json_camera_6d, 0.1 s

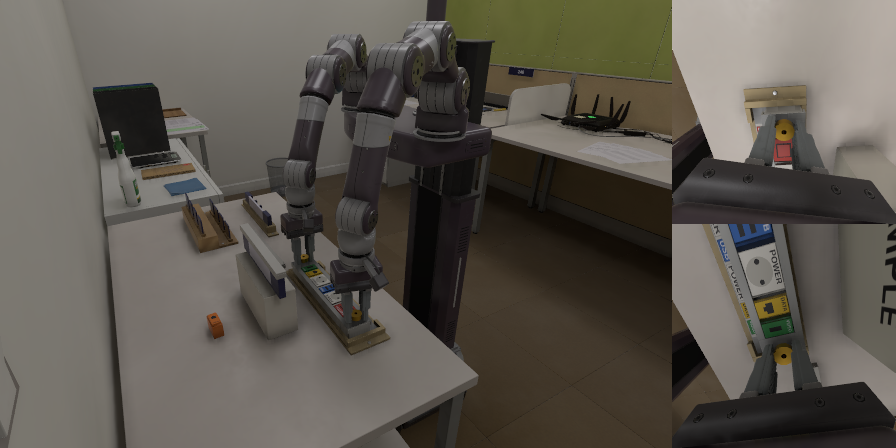R -83 85 1052, 1 90 44, -90 20 -39, 23. L 41 185 846, 1 90 44, -97 12 -22, 25. Base. Camera 606, -2 -89 -45
{"right": {"position": [-0.083, 0.085, 1.052], "rotation": [0.434, 0.394, -0.810, -0.901, 0.199, -0.386], "gripper": 0.023}, "left": {"position": [0.041, 0.185, 0.846], "rotation": [0.247, 0.427, -0.870, -0.969, 0.120, -0.216], "gripper": 0.025}, "base": [0.000, 0.000, 0.000]}

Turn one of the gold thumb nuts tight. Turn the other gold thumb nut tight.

{"right": {"position": [-0.083, 0.085, 1.052], "rotation": [0.021, 0.439, -0.898, -1.000, 0.021, -0.013], "gripper": 0.000}, "left": {"position": [0.042, 0.185, 0.846], "rotation": [-0.177, 0.441, -0.880, -0.984, -0.069, 0.164], "gripper": 0.000}, "base": [0.000, 0.000, 0.000]}
